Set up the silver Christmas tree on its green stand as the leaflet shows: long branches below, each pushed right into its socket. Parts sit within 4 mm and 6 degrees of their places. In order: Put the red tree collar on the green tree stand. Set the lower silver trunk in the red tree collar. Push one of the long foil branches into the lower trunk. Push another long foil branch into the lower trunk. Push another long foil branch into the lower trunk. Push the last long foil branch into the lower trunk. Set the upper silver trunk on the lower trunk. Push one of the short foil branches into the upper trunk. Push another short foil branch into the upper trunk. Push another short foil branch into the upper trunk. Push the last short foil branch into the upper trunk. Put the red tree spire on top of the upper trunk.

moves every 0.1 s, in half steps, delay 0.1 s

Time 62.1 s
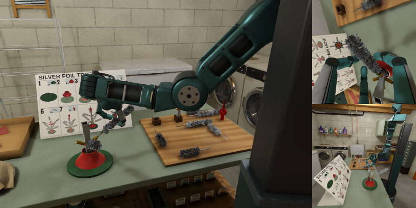C522 R463588440499587550462545419036t500477650i531518652m483510649e522545388

R507480496t500481502i513508500m481511503
R509464496498500501500t500483501i512507500m483510502
R510448497495496503500t500489501i506503500
R502432513487490504500i501500500m494503500
R492420529476482505500i498499500
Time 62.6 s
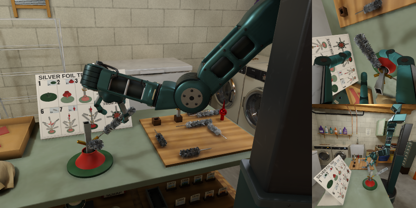C522 R464581440497588548462543418079t500453652i545526652m461523652e524547388

R489420546470478508500t500499500i497498500
R497434555470478511500i498499500
R527466554479486511500
R563500545488496508500
R592526537496504506500
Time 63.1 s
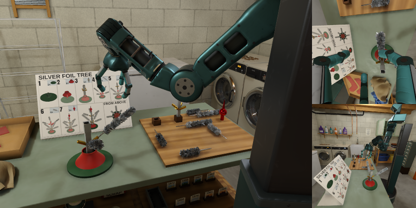C522 R465564451484596524475520405081t500451652i543525652m458524652e524544400

R606540534500510504500
R611546534502512504500
R611548534504512503500
R611550534504510503500
R611550534501510502500
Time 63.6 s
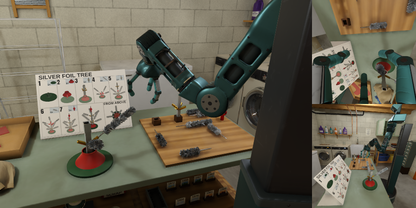C522 R492574461481595525467518407081t500451652i543525652m458524652e545556400

R611548534501512502500
R611546534504512503500
R609548535504512503500
R607548538503514501500
R597550550499518494500
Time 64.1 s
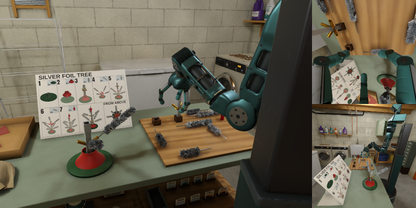C522 R522587471481594528457518411081t500451652i543525652m458524652e565563393

R582552562496524484500
R564554578495532473500
R547554588495536467500
R532554582495534467500
R522552565497528472500
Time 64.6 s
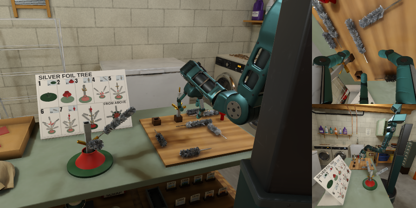C522 R544602489503596527440524423081t500451652i543525652m458524652e563561403

R513540540500516482500
R505524518502506490500
R502510504
hold
hold
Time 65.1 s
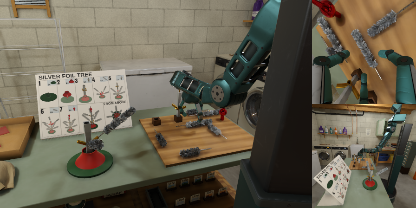C522 R548611499521595524434532432081t500451652i543525652m458524652e556555415

R498500501
R499504503t500503500i498499500m502499500
R501522506t500508500i493496500m507496500
R504540512t500512500i490494500m510494500
R507546514500498500500t500511500i490494500m509495500
